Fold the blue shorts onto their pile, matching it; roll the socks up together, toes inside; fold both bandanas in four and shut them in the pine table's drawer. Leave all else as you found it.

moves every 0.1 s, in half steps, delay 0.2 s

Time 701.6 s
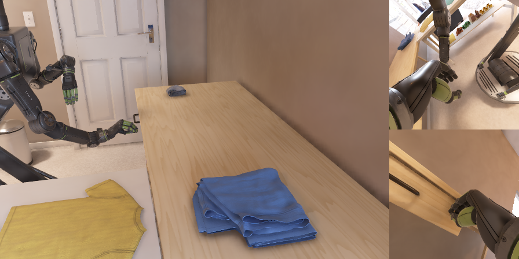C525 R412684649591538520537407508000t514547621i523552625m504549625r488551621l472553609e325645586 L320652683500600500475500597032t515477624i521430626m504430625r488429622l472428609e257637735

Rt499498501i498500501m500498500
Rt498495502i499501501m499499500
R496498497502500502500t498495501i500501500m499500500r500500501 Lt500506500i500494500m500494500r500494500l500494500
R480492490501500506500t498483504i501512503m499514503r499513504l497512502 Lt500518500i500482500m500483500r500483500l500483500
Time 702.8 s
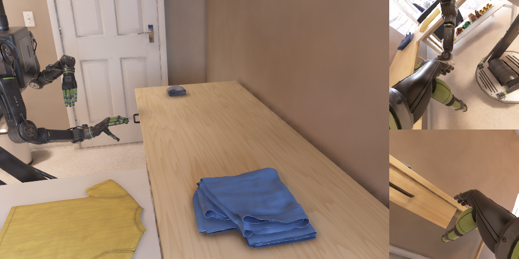C525 R395677639586548519547412510096t514486622i522605624m504605626r488604623l472603603e309646563 L320652683500600500475500597096t515512623i521394624m504394625r488394621l472397603e257637735

R474464468497500516500
R476462468497500516500
R478460469497500516500t501501501i500501500
R480458467497500514500
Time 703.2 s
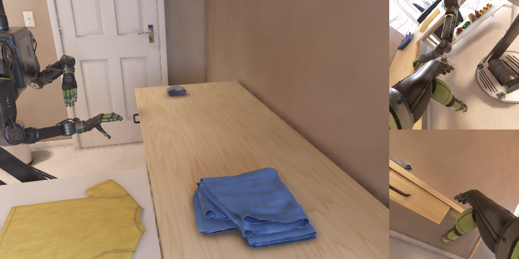C525 R390671633580557518556418512096t514487622i522605625m504607626r488607621l471604602e304644555 L320652683500600500475500597096t515512623i521394624m504394625r488394621l472397603e257637735

R482462470498500512500
R490476481498500508500
hold
hold
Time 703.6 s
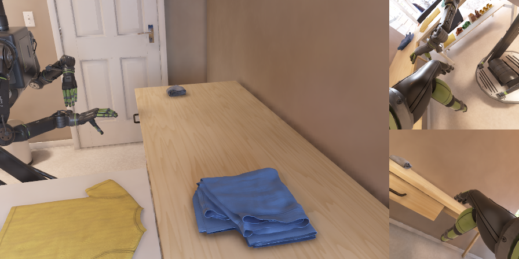C525 R385663626573566517564425514096t516488623i522606624m504607626r488607621l471604602e300640546 L320652683500600500475500597096t515512623i521394624m504394625r488394621l472397603e257637735

R500500500500500500500
hold
hold
hold
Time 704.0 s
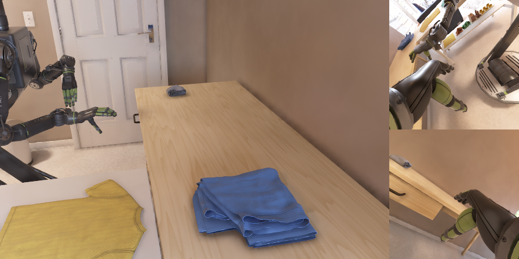C525 R384662625572567516565426514096t516488623i522606624m504607626r488607621l471604602e300639545 L320652683500600500475500597096t515512623i521394624m504394625r488394621l472397603e257637735

hold
hold
hold
hold
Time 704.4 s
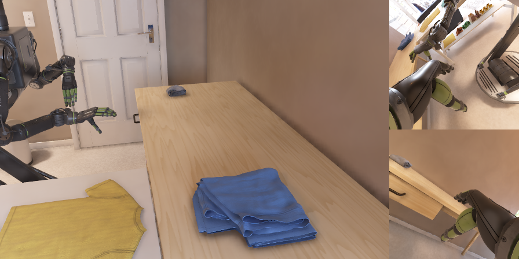C525 R384662625572567516565426514096t516488623i522606624m504607626r488607621l471604602e300639545 L320652683500600500475500597096t515512623i521394624m504394625r488394621l472397603e257637735

hold
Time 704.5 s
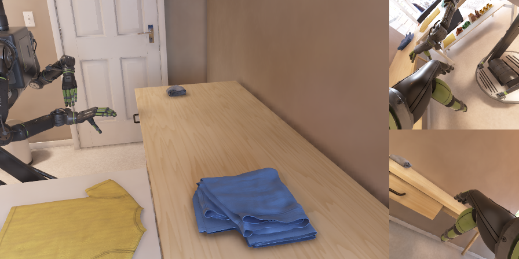C525 R384662625572567516565426514096t516488623i522606624m504607626r488607621l471604602e300639545 L320652683500600500475500597096t515512623i521394624m504394625r488394621l472397603e257637735

hold
hold
hold
L502500500
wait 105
done
